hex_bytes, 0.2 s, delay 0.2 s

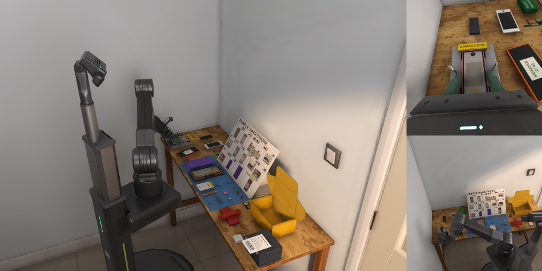R -187 1164 2026, 64 72 27, 39 0 -92, 59. Base. Camera 1195, -1 49 87, 100 1 0

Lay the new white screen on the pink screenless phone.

7FA7F97FF80080080054D800800800
